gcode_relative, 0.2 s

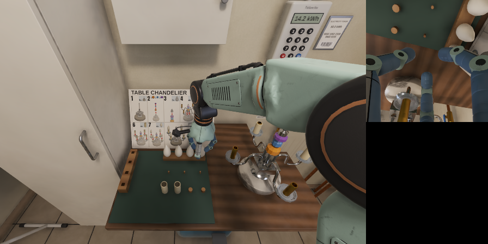R 435 146 165, -1 0 -100, 97 -26 -1, 37, tips 0 -27 146, 23 13 146, -23 13 146. Base. Head 0 41. Camera 60 210 636, 75 0 -66, 0 -100 0

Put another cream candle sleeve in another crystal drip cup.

G91 G1 X-26.9 Y31.6 Z-18.3 A-0.4 B0.1 C0.0 S36.9
